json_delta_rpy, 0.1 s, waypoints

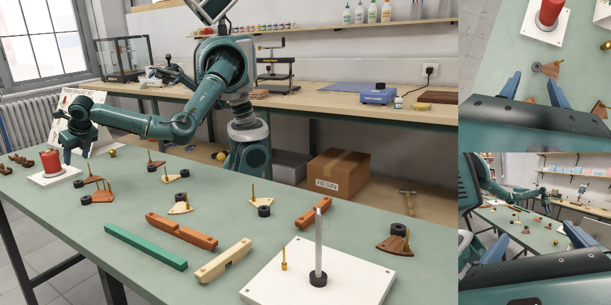R 325 -194 275, 17 98 -7, 92 -13 36, 110. L 579 382 123, 39 -34 -85, -65 -76 0, 54. Base. Camera 126 1487 498, -5 -93 -35, -99 8 -8

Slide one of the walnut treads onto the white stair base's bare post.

{"left": {"position": {"x": 22.4, "y": -31.5, "z": -75.5}}, "base": {"forward": 0.2, "left": 0.5, "turn_left": -0.1}}
